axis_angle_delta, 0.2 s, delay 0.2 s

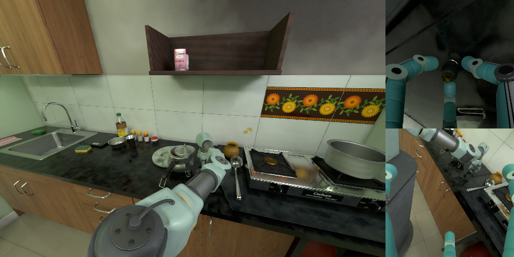R 331 -106 403, -12 94 -32, 99 8 -13, 142, tips 0 -82 147, 71 41 147, -71 41 147. L 529 669 26, 20 20 -96, -68 -68 -28, 37, tips 0 27 147, 23 -13 146, -23 -13 146. Camera 75 80 617, 48 78 -40, 85 -52 0

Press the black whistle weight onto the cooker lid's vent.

right position: 0.0 0.0 0.0; rotation: 0.43 -0.90 -0.03 0.1
left position: 0.0 0.0 0.0; gripper: 1.3; thumb: 0.0 -1.2 0.0; index: -1.0 0.6 0.0; middle: 1.0 0.6 0.0
